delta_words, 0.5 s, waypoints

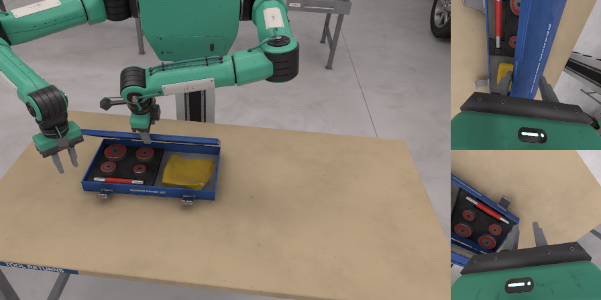R -422 719 765, 0 100 0, -73 0 -68, 30. L -206 676 880, 3 94 33, 6 -33 94, 58. Base. Camera 876, 2 65 76, 100 -3 0

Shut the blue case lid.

R right 0 L left 3 down 66 near 46 tipaway 9 open 4 B500500500
